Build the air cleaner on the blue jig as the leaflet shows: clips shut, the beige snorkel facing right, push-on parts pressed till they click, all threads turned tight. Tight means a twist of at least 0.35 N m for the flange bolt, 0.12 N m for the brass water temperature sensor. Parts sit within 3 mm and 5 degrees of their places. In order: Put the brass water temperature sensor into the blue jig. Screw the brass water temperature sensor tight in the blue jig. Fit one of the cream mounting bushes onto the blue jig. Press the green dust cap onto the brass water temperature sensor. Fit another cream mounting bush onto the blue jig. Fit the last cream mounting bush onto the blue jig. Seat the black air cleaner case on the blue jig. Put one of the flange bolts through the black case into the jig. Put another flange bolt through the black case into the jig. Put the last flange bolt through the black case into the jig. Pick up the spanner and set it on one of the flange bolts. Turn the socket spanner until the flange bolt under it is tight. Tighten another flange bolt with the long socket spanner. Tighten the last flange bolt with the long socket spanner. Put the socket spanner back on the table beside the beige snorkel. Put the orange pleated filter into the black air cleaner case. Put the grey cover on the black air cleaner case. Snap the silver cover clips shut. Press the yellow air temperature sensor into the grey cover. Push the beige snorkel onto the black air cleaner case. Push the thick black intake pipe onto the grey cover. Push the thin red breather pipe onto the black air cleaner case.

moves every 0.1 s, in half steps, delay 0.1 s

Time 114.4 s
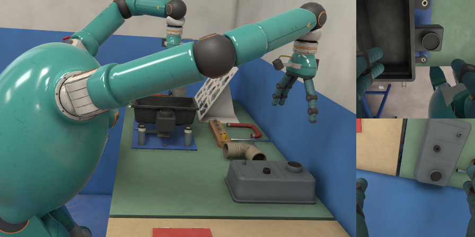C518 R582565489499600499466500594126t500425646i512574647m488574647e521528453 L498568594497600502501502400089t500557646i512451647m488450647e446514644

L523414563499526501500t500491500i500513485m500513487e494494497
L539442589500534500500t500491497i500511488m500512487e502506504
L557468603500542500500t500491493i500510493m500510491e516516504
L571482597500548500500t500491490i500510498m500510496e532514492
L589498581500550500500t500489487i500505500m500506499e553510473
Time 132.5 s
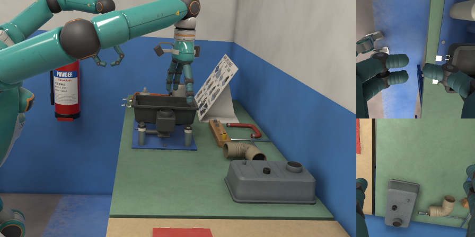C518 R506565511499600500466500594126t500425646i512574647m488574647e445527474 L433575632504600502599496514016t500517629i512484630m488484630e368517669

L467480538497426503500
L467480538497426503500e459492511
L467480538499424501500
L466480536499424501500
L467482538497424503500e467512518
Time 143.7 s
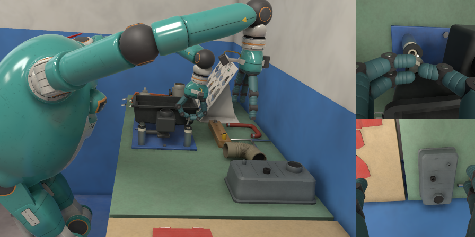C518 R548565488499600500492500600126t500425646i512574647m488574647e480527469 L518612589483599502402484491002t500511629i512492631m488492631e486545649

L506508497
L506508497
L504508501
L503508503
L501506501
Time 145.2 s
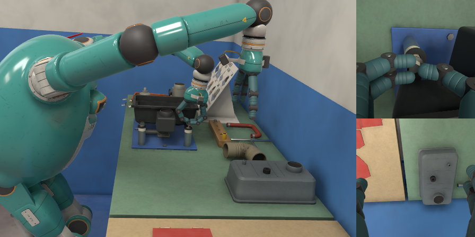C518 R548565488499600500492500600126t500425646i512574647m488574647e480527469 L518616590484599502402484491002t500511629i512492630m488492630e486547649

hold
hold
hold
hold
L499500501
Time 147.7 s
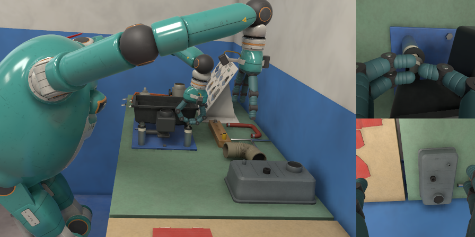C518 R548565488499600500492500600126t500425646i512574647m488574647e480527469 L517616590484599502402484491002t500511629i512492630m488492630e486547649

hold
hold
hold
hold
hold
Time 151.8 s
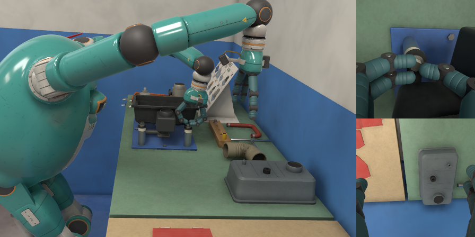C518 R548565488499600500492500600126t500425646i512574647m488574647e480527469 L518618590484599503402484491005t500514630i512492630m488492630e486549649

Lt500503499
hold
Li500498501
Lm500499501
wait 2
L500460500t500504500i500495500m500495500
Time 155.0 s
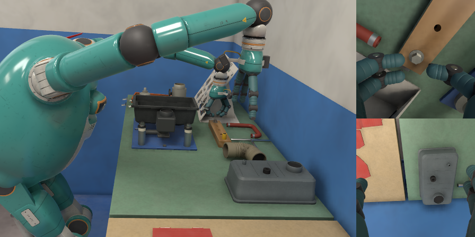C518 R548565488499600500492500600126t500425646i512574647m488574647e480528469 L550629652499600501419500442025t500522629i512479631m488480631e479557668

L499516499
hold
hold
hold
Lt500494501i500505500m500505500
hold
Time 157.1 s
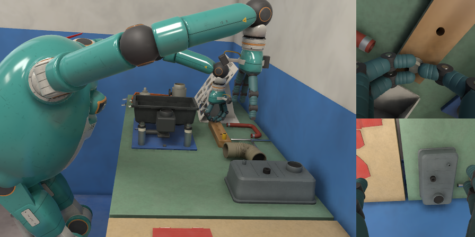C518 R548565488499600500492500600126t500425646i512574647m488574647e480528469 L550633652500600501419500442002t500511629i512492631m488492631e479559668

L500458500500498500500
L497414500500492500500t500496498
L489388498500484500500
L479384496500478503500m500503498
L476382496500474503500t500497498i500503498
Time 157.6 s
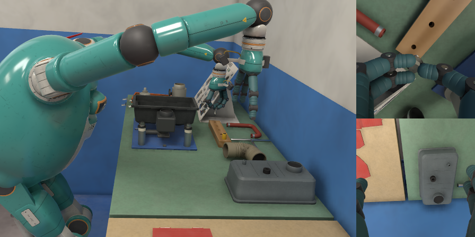C518 R548565488499600500492500600126t500425646i512574647m488574647e480528469 L548615651500600501424501435002t500511629i512492631m488492631e477552670

L474386495499470501500
L470396494501460501500
Re500498500 L463410493501450501500e476448508
L449442490501440501500
L436474489500430503500
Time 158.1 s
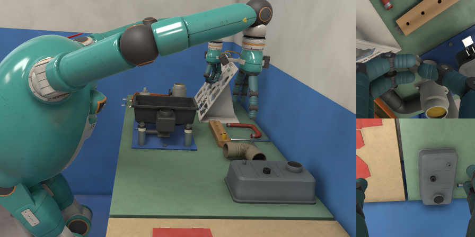C518 R548565488499600500492500600126t500425646i512574647m488574647e480527469 L540587650499600502453501412002t500511629i512492631m488492631e472537673

L433494489500426503500
L437496488501424501500
L440496488503424503500
L440498488503426503500e464482524
L439500489501426501500
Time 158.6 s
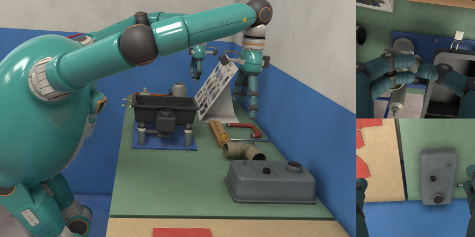C518 R548565488499600500492500600126t500425646i512574647m488574647e480527469 L522585646497600502521503402002t500511629i512492631m488492631e461532682

L439500489501426501500
L439502489503426503500
L439504489503426503500
L439504489503426503500
L439508489504426501500e468490517
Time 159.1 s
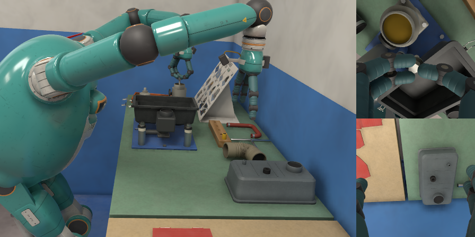C518 R548565488499600500492500600126t500425646i512574647m488574647e480527469 L505586643495600502579506438002t500511629i512492631m488492631e452529689

L437522488504426501500e467494518
L442540489504428501500e474502516
L447568492504436501500
L456586491503448500500
L472594495501468501500
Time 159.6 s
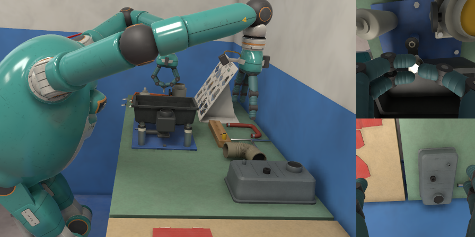C518 R548565488499600500492500600126t500425646i512574647m488574647e480527469 L490597640493600503600507497002t500511629i512492631m488492631e444529693

L490582499500484500500
L500548500
hold
L500500500
hold
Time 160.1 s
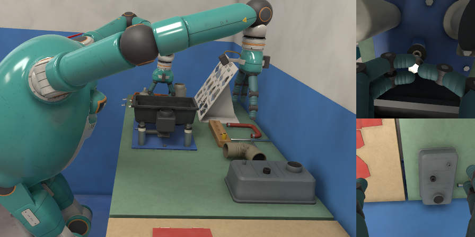C518 R548565488499600500492500600126t500425646i512574647m488574647e480527469 L487611640492600503599507509002t500511629i512492631m488492631e446534694

hold
L500504503
L500508503
L500510500
L500510500
L500508500
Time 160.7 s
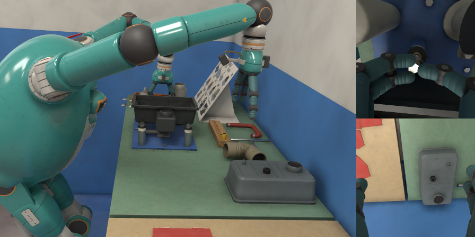C518 R548565488499600500492500600126t500425646i512574647m488574647e480527469 L487612640493600503599507509002t500511629i512492631m488492631e446535695

L500506497
L500506497
L500508500
L501508501
L501508501e504498496
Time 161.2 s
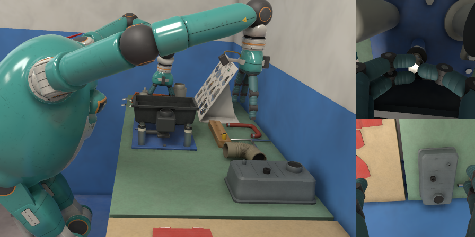C518 R548565488499600500492500600126t500425646i512574647m488574647e480527469 L487614640493600502599507509002t500511629i512492631m488492631e446536695

L500510500e505498494
L500510500t500498499i500502498m500502499e503498497
L500510500e503504500
L500510500e503504500
hold
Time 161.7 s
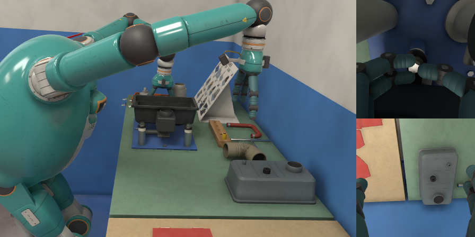C518 R548565488499600500492500600126t500425646i512574647m488574647e480527469 L487617640492600503599507509002t500511629i512492631m488492631e447536694

L499504501
L499500501
hold
R500498500
hold
hold
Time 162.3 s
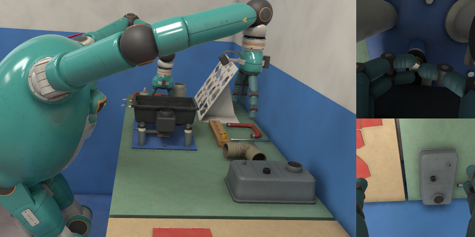C518 R548565488499600500492500600126t500425646i512574647m488574647e480527469 L487618640493600502599507508002t500511629i512492630m488492631e448536694

hold
Lt500499500i500501500m500501500
Lt500501500i500501500m500501500
Lt500502500i500498500m500498500
Lt500503500i500497500m500497500
Lt500504500i500495500m500495500
Lt500505500i500493500m500493500
Lt500503500
hold
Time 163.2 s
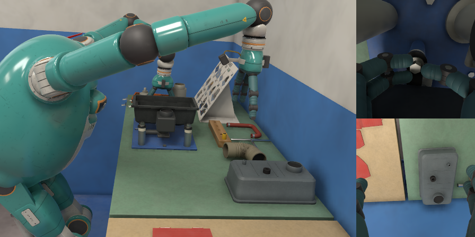C518 R548565488499600500492500600126t500425646i512574647m488574647e480527469 L487618640492600503599507509009t500515629i512489630m488489631e447536694

hold
hold
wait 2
L500464500
L501426501
L501412501
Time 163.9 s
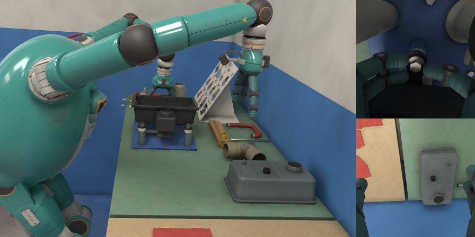C518 R549565488499600500492500600126t500425646i512574647m488574647e480527469 L487615640493600502599507509016t500518629i512484630m488484631e447535694

L504410501
L514406508
L523402513e494474492
L529400516e500470486
L530398517501500501500e507470481
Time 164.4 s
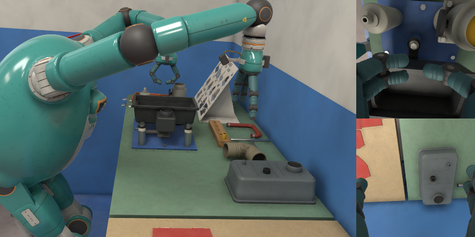C518 R548565488499600500492500600126t500425646i512574647m488574647e480527469 L490592641493600502599507509016t500518629i512484630m488484631e442529694

L532398519e511472480
L527406518
L516444509
L506482503
hold
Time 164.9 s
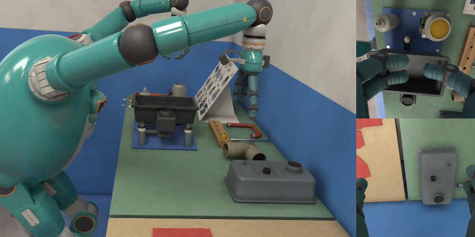C518 R548565488499600500492500600126t500425646i512574647m488574647e480527469 L498565646492600503599507509016t500518629i512484630m488484631e444522689

hold
B501500499
B505496490
B512489473
B519482456
B524477445
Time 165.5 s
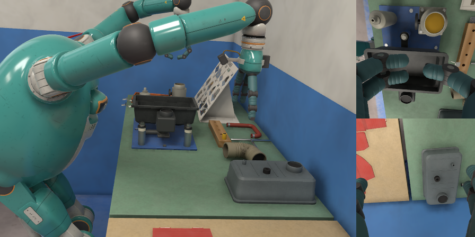C518 R547564482500600499495501600126t500425646i512574647m488574647e479527464 L502565641493600503600507505016t500518629i512484630m488484631e451522686

B526475440
B524476444
B520481454
B513488470
B505496488
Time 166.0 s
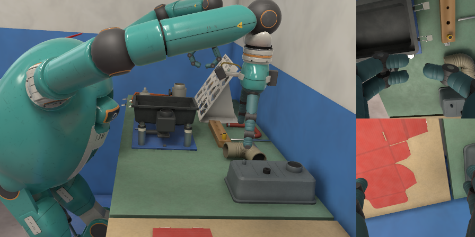C518 R541565439499600500516500599126t500425646i512574647m488574647e469527437 L529565604493600505599508485016t500518629i512484630m488484631e488522659

hold
hold
hold
hold
hold
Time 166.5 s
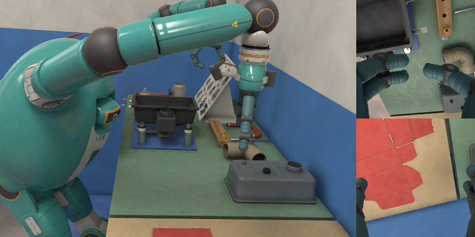C518 R539565436499600500518500598126t500425646i512574647m488574647e468527435 L531565602493600505598507483016t500518629i512484630m488484631e491522657

hold
L503504500500506500500i500499500m500499500
L523522496497534500500t500504500i500496500m500496500
L545542493496562502500
L554554493496574502500
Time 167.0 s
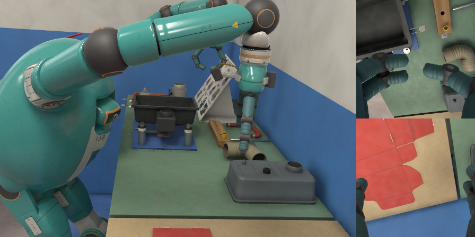C518 R539565436499600500518500598126t500425646i512574647m488574647e468527435 L533567601494600505596507472018t500518629i512483631m488483631e492523656

L555556491494578500500
L554554493494580500500e526518481
L554552493494580500500
L555552491496580499500
L555554491496580499500
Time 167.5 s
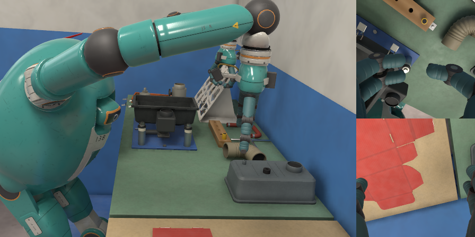C518 R539565436499600500518500598126t500425646i512574647m488574647e468527435 L548582599495600504553506415024t500522629i512480631m488480631e500529651

L552552491496578499500
L554552493496578499500
L554554493497580500500
L555554491497580500500e527528468
L554552493497580497500e525526468
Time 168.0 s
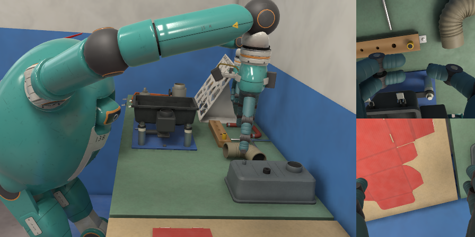C518 R539565436499600500518500598126t500425646i512574647m488574647e468527435 L562597597496600503481502402024t500522629i512480631m488480631e508538644

L554552493497580497500
L554554493497580497500
L555552491497580497500
L555554491499580499500
L552554491499576499500
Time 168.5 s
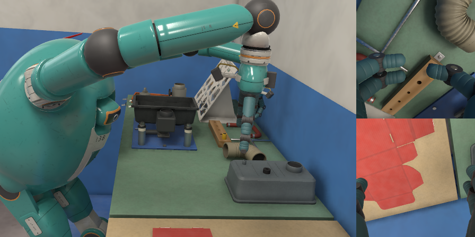C518 R539565436499600500518500598126t500425646i512574647m488574647e468527435 L577611595498600502419499441024t500522629i512480631m488480631e515548634

L544564492499566499500
L534568496500552497500
L518546498500530497500
hold
hold
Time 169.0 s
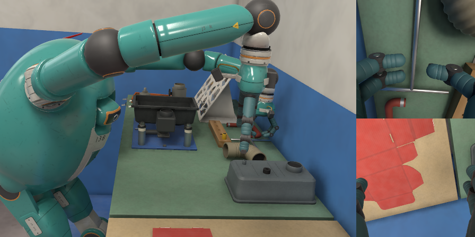C518 R539565436499600500518500598126t500425646i512574647m488574647e468527435 L587626593499600501401499489024t500522629i512480631m488480631e520559622

L500498500
hold
L501504499
L501526499
L501550499500502500500
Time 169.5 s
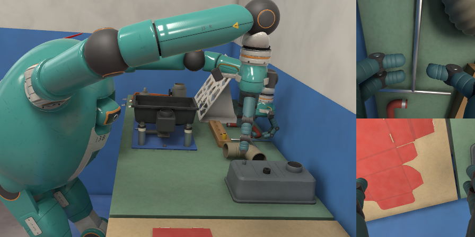C518 R539565436499600500518500598126t500425646i512574647m488574647e468527435 L588627593500600501400500490024t500522629i512480631m488480631e520559622

L501558499
L501552499
L501540499
L501528501500500500500
L500514500
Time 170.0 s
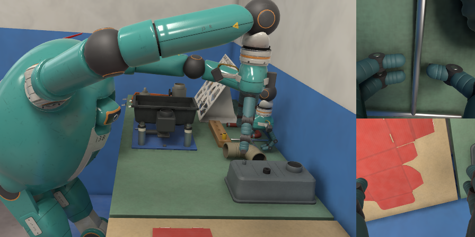C518 R539565436499600500518500598126t500425646i512574647m488574647e468527435 L588640593499600501400500491024t500522629i512480631m488480631e520566620

hold
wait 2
Lt500494500i500505500m500505500
hold
Li500505500m500505500
Lt500497500i500505500m500505500
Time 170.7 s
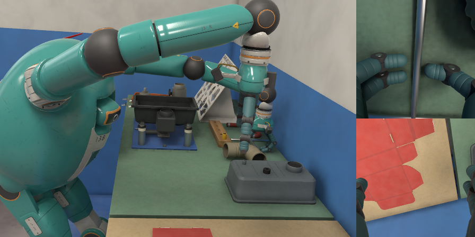C518 R539565436499600500518500598126t500425646i512574647m488574647e468527435 L588641593499600501400500491017t500518629i512483631m488484631e520567619

Lt500498500i500505500m500505500
Lt500497500i500505500m500505500
Lt500497500i500505500m500505500
Lt500499500i500505500m500505500
Lt500502500i500502500m500501500
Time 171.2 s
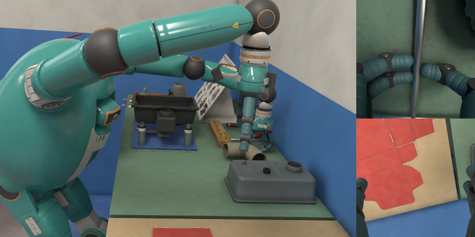C518 R539565436499600500518500598126t500425646i512574647m488574647e468527435 L588641593499600501400500491007t500514630i512490631m488490631e520567619

L500502500t500492495i500506496m500507496
Lt500483488i500513491m500513491
Lt500477483i500518487m500518487
Li500517488
Lt500479485i500518488m500518488
Lt500480486
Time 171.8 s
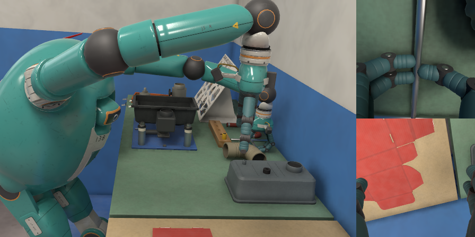C518 R539565436499600500518500598126t500425646i512574647m488574647e468527435 L588641593499600501400500491001t500511627i512492630m488492630e520567619

hold
Lm500519487
L501480501
L501440501
L492408500
L475402501
L452412507e481436561
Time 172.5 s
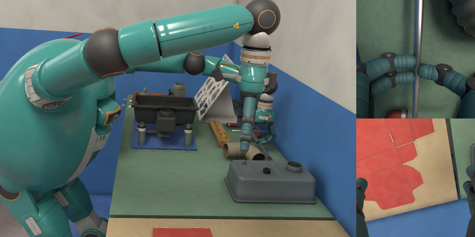C518 R539565436499600500518500598126t500425646i512574647m488574647e468527435 L588633593500600501400500491001t500511628i512492630m488493630e520561622

L430424511
L411434513
L401436514
L401432514
L401430514
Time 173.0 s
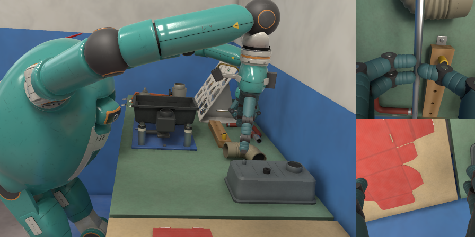C518 R539565436499600500518500598126t500425646i512574647m488574647e468527435 L568610596500600501400500491001t500511629i512492630m488493630e511546643

L401432514
L401432514e448460550
L400432513i500519486
L400432513
L415442511
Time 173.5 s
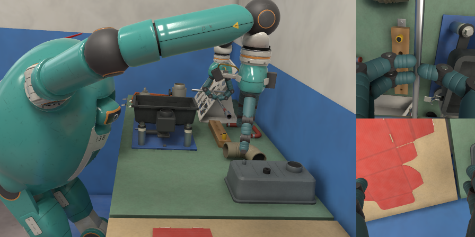C518 R539565436499600500518500598126t500425646i512574647m488574647e468527435 L544594599500600501400500491001t500511629i512493630m488493630e497536659

L455468507
hold
hold
hold
R499494501 L499492499
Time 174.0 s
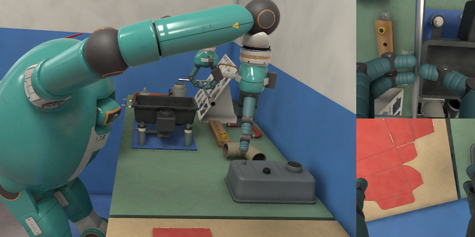C518 R539565436499600500518500598126t500425646i512574647m488574647e468527435 L530584601500600501400500491001t500511629i512493630m488493630e491534663

R496476502500500497500e506506497 L499476499e504502501
R496456502e508506500 L497458500500500497500e506500500
R496442499500500497500e512496508 L497444500498500496500e506496500
R497446500e510484518 L499446501e503486497
R497458500499500499500e505476518 L499456501e497478494
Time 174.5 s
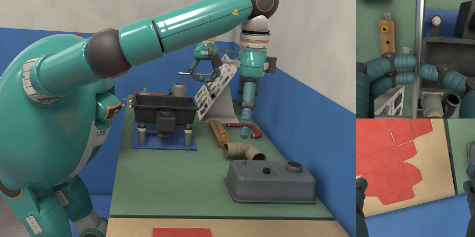C518 R539558436501600500518500598126t500425646i512574647m488574647e469527436 L529578601501600501400501491001t500511629i512493630m488493630e492533663

R499460501e504470525 L499458499500500500500e496474493
R500462500e502466532 L500462500e491476492
R501472501e506468544 L500468500e494484489
R504484501500500503500e509466561 L503478500500500503500e492488485
R507506498500500506500e515476566 L504498498502500504500e497502483
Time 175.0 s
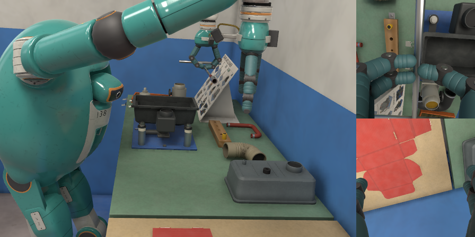C518 R538545436502600499518500598126t500425646i512574647m488574647e470519444 L529565601502600500400502491001t500511629i512493630m488493630e490527661

R507522498e514496541 L504514498502500504500e504514490
R507518498500500503500e509508511
L501496499
hold
hold
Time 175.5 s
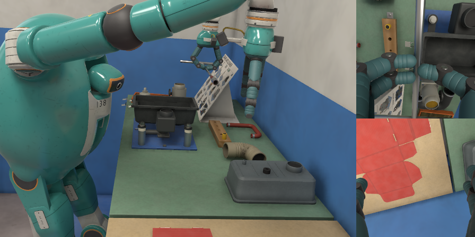C518 R539547436498600500518500598126t500425646i512574647m488574647e473517453 L530566601498600501400498491001t500511629i512493630m488493630e490529659

B499502504
B496506515
B493512530
B490519544
B486524556
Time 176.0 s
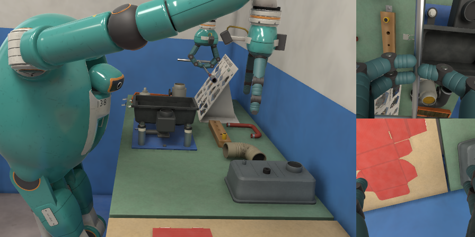C518 R543547443499600500513500599126t500425646i512574647m488574647e476516459 L527565608499600501401499487001t500511629i512493630m488493630e484529665

B484527564
B482529570
B482530573
B482529572
B483527568
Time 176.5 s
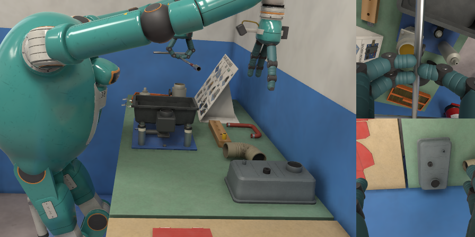C518 R558546495499600500489500599126t500425646i512574647m488574647e490516493 L503565651499600501407499463001t500511629i512493630m488493630e448529695

B485524560
B488521551
B491516538
B495510525
B498504510
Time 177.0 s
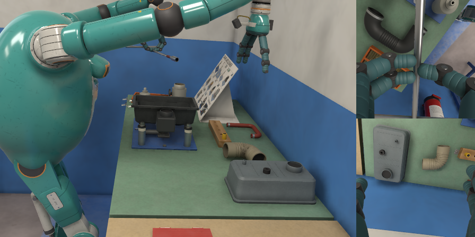C518 R561546539499600499469500595126t500425646i512574647m488574647e495516525 L475565680499600500416499445001t500511629i512493630m488493630e411529713

hold
hold
hold
hold
hold
